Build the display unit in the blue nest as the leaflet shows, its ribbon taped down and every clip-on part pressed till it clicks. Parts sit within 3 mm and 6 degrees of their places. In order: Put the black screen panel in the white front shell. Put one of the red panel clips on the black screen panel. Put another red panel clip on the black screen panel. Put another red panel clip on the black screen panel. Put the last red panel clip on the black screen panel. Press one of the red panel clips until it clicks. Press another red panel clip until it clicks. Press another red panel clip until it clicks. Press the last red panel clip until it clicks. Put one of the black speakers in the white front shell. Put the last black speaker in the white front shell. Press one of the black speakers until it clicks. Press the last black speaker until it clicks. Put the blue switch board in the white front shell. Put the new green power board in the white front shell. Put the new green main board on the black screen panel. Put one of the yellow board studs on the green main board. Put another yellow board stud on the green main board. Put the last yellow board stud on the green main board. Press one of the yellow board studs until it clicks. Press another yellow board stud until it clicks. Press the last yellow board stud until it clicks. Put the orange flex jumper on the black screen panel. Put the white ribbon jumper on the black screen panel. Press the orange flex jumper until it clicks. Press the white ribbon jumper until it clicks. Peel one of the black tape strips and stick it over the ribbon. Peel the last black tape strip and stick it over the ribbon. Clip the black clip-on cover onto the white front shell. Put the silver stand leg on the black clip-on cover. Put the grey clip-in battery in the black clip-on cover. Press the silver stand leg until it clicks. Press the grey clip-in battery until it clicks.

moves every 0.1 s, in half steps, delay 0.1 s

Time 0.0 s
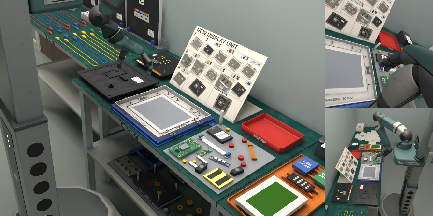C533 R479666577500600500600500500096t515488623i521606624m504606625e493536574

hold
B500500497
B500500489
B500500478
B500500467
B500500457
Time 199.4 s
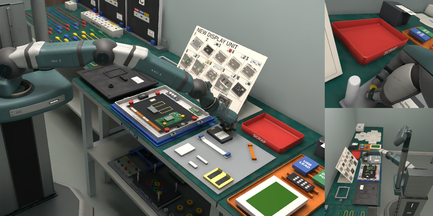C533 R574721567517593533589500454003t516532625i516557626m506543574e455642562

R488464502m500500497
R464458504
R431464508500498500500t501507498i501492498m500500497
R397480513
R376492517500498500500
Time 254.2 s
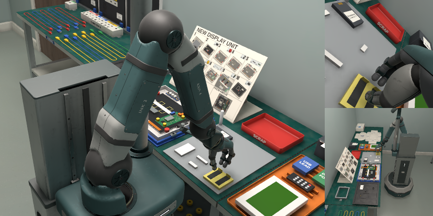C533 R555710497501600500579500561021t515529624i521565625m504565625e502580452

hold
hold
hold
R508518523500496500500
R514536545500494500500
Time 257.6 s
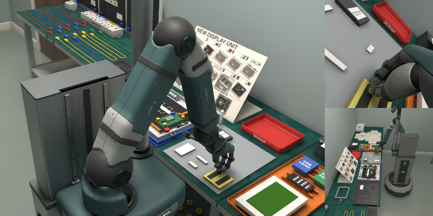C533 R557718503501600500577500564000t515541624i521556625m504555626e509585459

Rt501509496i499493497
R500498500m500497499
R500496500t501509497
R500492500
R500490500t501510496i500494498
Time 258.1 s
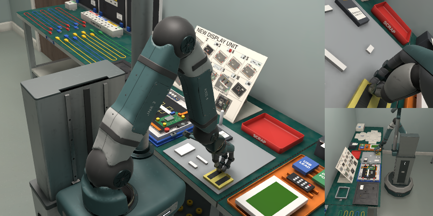C533 R557717503501600500577500564000t515542623i521554624m504554625e508585459

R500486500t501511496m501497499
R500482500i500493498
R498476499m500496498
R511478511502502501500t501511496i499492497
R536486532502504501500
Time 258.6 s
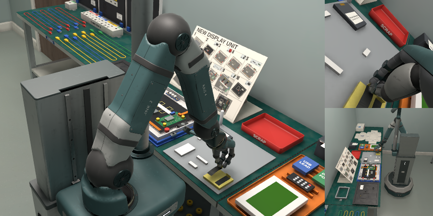C533 R558712504501600500578499563000t515544623i521553625m504553624e505582456

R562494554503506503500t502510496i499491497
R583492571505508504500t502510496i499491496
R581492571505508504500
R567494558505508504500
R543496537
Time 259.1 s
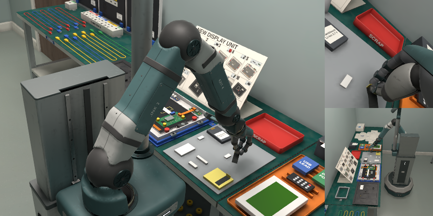C533 R577710521496600504582501558000t514545623i521553625m504552624e514590463

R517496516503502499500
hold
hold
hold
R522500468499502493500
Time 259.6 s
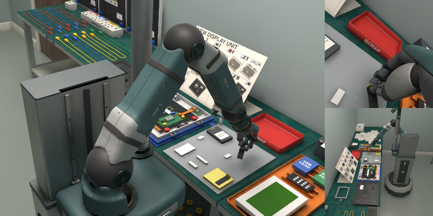C533 R579710523496600505582500557000t514545623i521553625m504552624e515591464

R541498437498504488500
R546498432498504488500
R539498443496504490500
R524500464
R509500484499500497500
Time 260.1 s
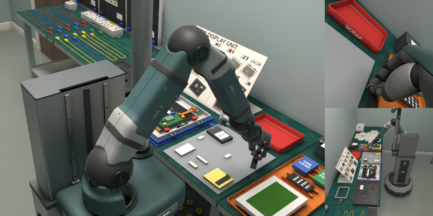C533 R589710509505600503584494555000t514545623i521553625m504552624e518590459

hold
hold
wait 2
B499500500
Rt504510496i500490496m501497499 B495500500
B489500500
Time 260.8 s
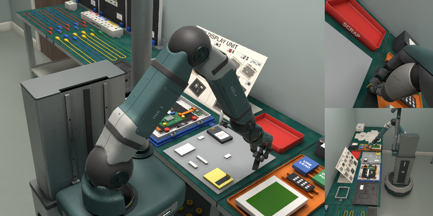C533 R589710508506600502583494555000t514545623i521553625m504552624e517590459

B484500500
B478500500
B473500500
B468500500
B463500500
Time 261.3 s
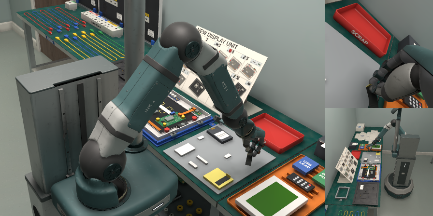C533 R582710518506600502583494555000t515545623i522553625m505552624e510590469

B458500500
B453500500
B449500500
B445500500
B442500500
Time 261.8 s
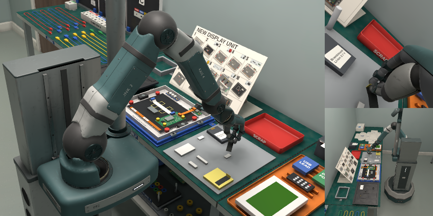C533 R567710538506600502583494555000t515545623i522553625m505552624e493590490

B439500500
B436500500
B433500500
B430500500
B429500500
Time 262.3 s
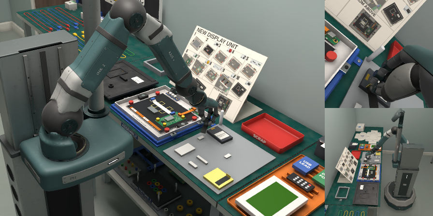C533 R546710565506600502583494555000t515545623i522553625m505552624e472590519

B428500500
B427500500
B427500500
Rt504509497i498490496 B427500501
B427500501
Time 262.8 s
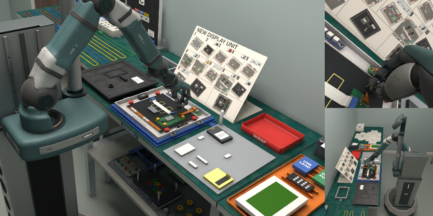C533 R521710597506600502583494555000t515545623i522553625m505552624e447590551

B428500500
B429500500
B431500500
B433500500
B435500500
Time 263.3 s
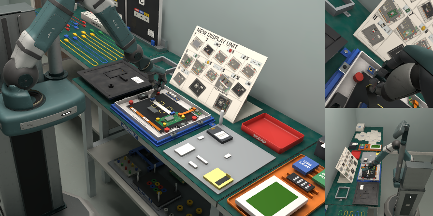C533 R498710628506600502583494555000t515544623i521553625m505551624e424590582

B438500500
B442500500
B445500500
B449500500
B453500500
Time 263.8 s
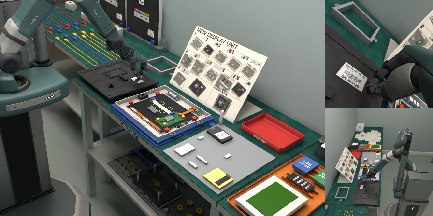C533 R478710654506600502583494555000t515544623i521553625m505551624e405590607

B458500500
B463500500
B467500500
B472500500
B478500500
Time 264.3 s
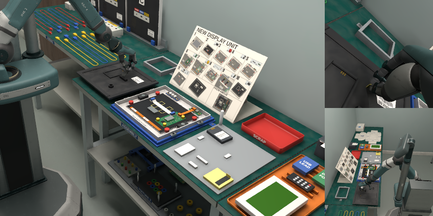C533 R466710670506600502583494555000t515544623i521553625m505551624e394590620

B484500500
B489500500
B494500500
hold
hold
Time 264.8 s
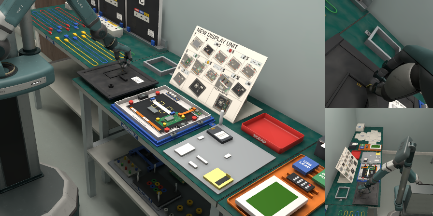C533 R461710677506600502583494555000t515544623i521553625m505551624e389590627

hold
hold
R521500470500508500500
R548500438500516500500
R567500413500520500500
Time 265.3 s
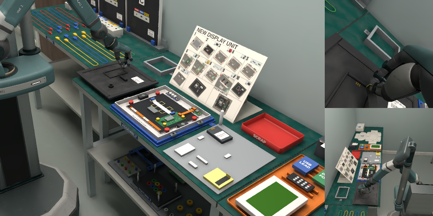C533 R464710672506600502586494551000t515544623i521553625m505551624e391590624

R578498396498524499500
R584498386498526499500
R588500383498526499500
R588500383498526499500
R588500383498524499500
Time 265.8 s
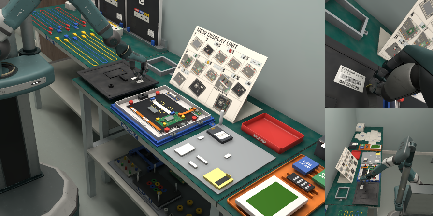C533 R486710644506600500595494531000t515544623i521553625m505551624e401594613

R587500380498522499500
R587500380499522497500
R585500384499522497500
R580500390498518499500i499489495
R563504411498514499500
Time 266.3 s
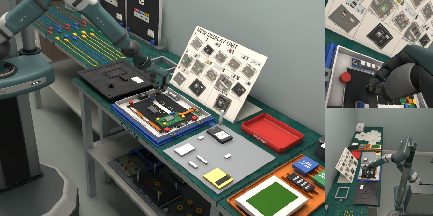C533 R509710613506600498599494510000t515544623i521553625m505551624e411604602

R544506436499510497500
R524504464
R508500486500502500500
hold
hold
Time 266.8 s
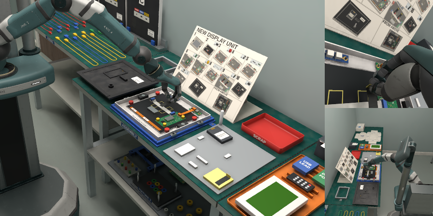C533 R517711602506600497600495504000t515544623i521553625m505551624e414608598

R501510498
R501520498499500502500
R501522498
R501520498
R500518500
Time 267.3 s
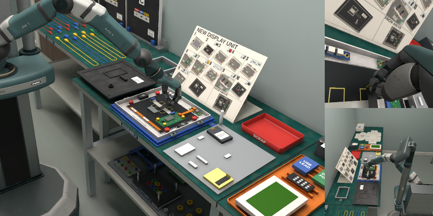C533 R517715602505600497600495504000t515544623i521553625m505551624e416610598

R500516500
R500510500
hold
hold
hold
R500504500
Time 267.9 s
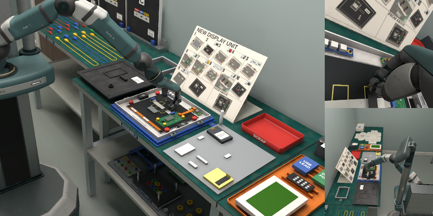C533 R518717602505600497600495504000t515544623i521553625m505551624e417612598

R500506500
hold
hold
Rt500494500i500500501m500501500
Rt501496500i500500501m500501500
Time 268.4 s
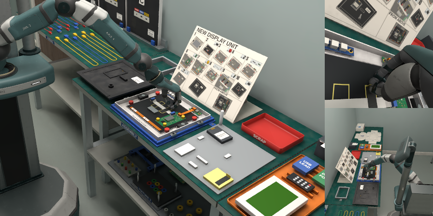C533 R518718602505600497600495504000t515544623i521552624m505551624e417612598

Rt502497499i500499500m500499500
R498502499t502495500i500499499
Rt499492501m500499500
Rt498489501m500501500
Rt497487502
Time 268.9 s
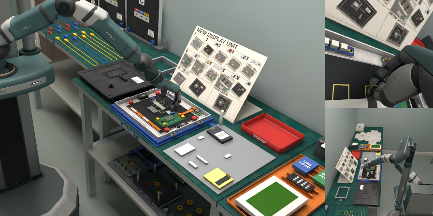C533 R518718602505600497600495504001t516535623i521553625m505551624e417612598

hold
Rt498493501
Rt499499500
Rt501504500
Rt501506500
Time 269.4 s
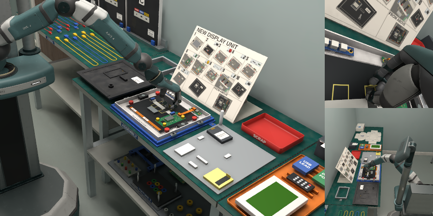C533 R517718602505600497600495504008t514530624i521553625m505551624e417612598

R500502500
R502496501
R503486499
R503472497t500499500
R502464496
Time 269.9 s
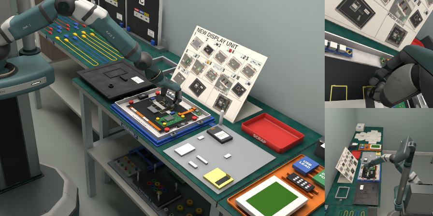C533 R518715601505600497600495504002t515535624i521553625m505552624e416610598

R501476498t500497500
Rt500497500
hold
R500498500
R500498500i500504500m500505500
Rt500501500i500505500m500506501
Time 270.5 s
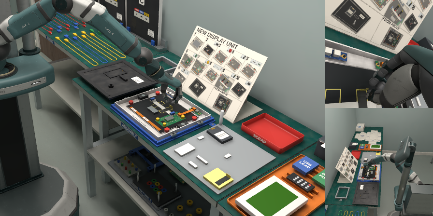C533 R518712601505600497600495504006t515531624i521552625m505552624e415609598

Rt500495500i500510501m500510501
Rt500483500i500517501m500519501
Rt500472500i500524501m500530500
Rt500465500i500535501m500534501
Rt500472499i500533500m500527502
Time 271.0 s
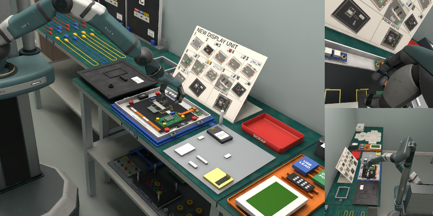C533 R518712601505600497600495504050t515512625i521575626m504579625e415609598

Rm500519500
Rt500493498m500513499
Ri500505498
Ri500503499
hold
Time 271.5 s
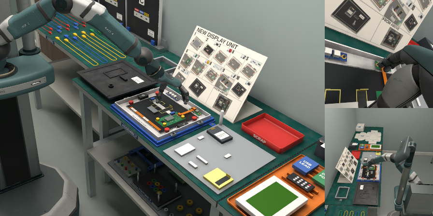C533 R518712601505600497600495504096t515489623i521603625m504605626e415609598

hold
R475494518502498501500t500504501i500497501m500498500
R445490538502494501500t500517501i500484501m500488500
R421488554500492500500
R406494565501488503500t500514500i500488500m500488500
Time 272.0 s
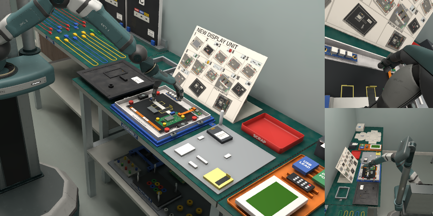C533 R508710608505600498600495507079t515501624i521592626m504597625e410602601

R396498572501486503500t500513500i500489500m500488500
R393500575501484503500t500515500i500487500m500488500
R392500576501484503500t500515500i500488500m500488500
R392500576500482504500t500511500i500488500m500488500
R392500578500480504500t500509500i500488500m500488500
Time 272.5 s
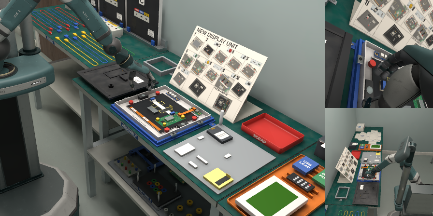C533 R479710627504600498597497522043t515520624i521576625m504580625e396589608

R392500578501480503500t500508500i500489500m500488500
R393500579501478503500t500503500i500494500m500489500
R391500580500476504500t500502500i500497500m500495500
R391500580500474504500t500499500m500499500
R392500578501474503500t501505499i500496499m500499499
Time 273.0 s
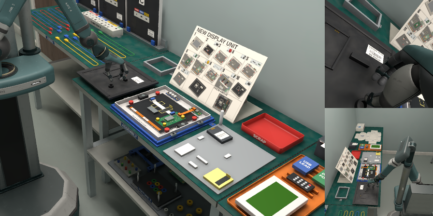C533 R453710645502600499592499540025t515526624i521565626m505567626e385583613

R394500577501472503500t500503500i500499500m500498500
R402500574501472503500t501505499i500497499m500497499
R420500562501478503500t501509498i499494498m500496499
R440500546501484503500t500499500i500501500m500499500
R467500527499490502500
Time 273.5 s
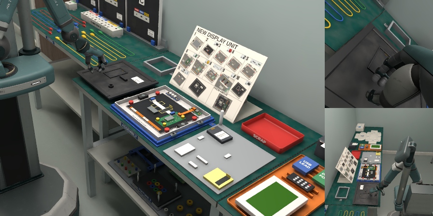C533 R427710663501600499579499561013t516534623i521560624m505563624e373579619

hold
hold
hold
hold
hold
R499500502
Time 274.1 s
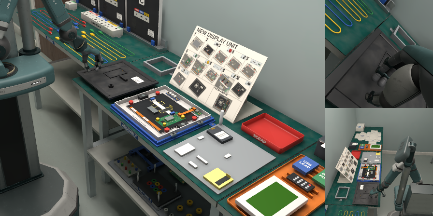C533 R426710665501600499578500562020t515529624i521564625m505564625e373579619

hold
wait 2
B501500500
B505500500
B510500500
B516500500
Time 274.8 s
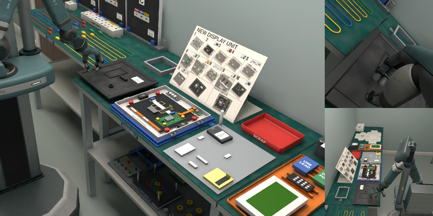C533 R427710663501600499578500562020t515529624i521564625m505564625e374579618

B521500500
B527500500
B532500500
B536500499
B540500499
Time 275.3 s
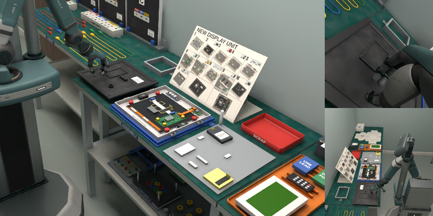C533 R436710651501600499578500562020t515529624i521564625m505564625e383579606

B545500499
B550500500
B554500500
B557500500
B560500499
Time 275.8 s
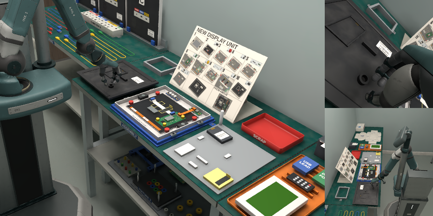C533 R453710629501600499578500562020t515529624i521564625m505564625e400579583

B563500499
B566500499
B568500500
B570500500
B572500499
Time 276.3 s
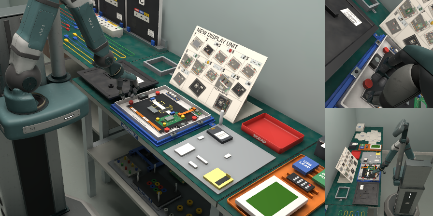C533 R476710599501600499579500562020t515529624i521564625m505564625e422579554

B573500499
B573500499
B573500499
B574500499
B574500500
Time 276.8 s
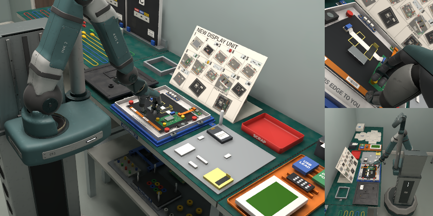C533 R500710567501600499579500562020t515529624i521564625m505564625e447579522

B572500500
B570500499
B569500499
B567500499
B565500500
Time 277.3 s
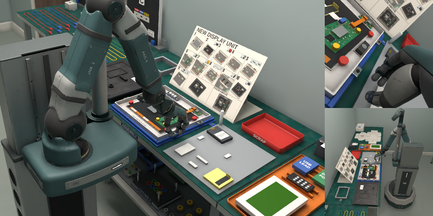C533 R521710539501600499579500561020t515529624i521564625m505564625e466579497

B562500500
B558500500
B555500499
B552500499
B548500499
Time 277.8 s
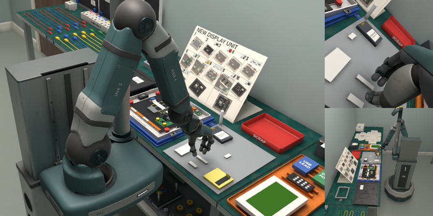C533 R541710513501600499579500561020t515529624i521564625m505564625e486579470

B543500500
B538500500
B533500500
B528500500
B524500500
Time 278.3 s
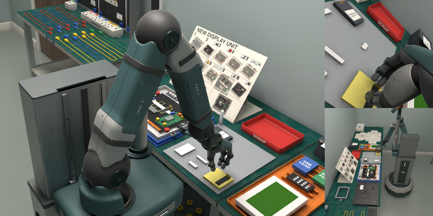C533 R555710494501600499579500561020t515529624i521564625m505564625e501579449

R497498501500500500500 B519500500
B513500500
R499500502 B507500500
hold
R500500500
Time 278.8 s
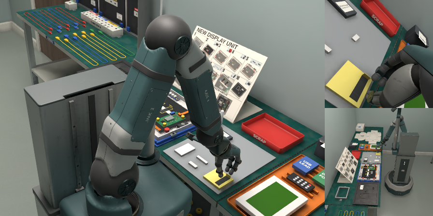C533 R558710489500600499579500561020t515529624i521564625m505564625e505579444

hold
hold
R509510515500498500500
R518520529500496500500
R523524533500496500500
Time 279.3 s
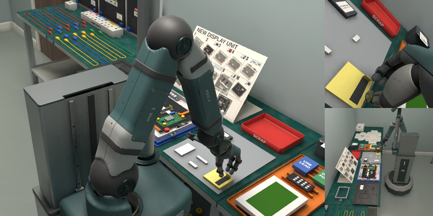C533 R560711491501600499578500562020t515529624i521564625m505564625e506580445

R519522527
R510524517501498498500
R503526508
R499518502
hold
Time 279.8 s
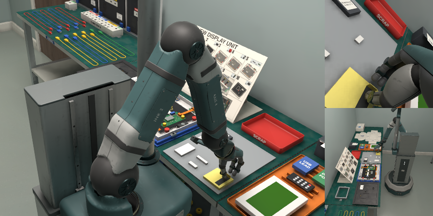C533 R563718496501600499577500564020t515529624i521564625m505564625e514586452

hold
hold
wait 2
R501498498
hold
hold
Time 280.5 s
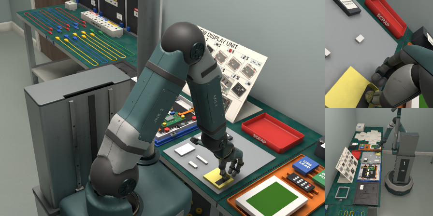C533 R563718496501600499577500564020t515529624i521564625m505564625e513586452

hold
hold
R501498498499502502500
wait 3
Rt500504500i500496500m500495500
hold
Ri500496500
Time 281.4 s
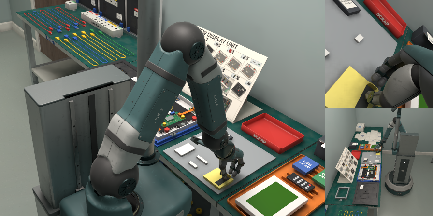C533 R563718496500600499578501563017t515530624i521563625m505562625e513586452

Rt500503500i500496500m500495500
Rt500503500i500496500m500495500
Ri500496500
Rt500503500i500495500m500495500
Rt500503500i500495500m499500500
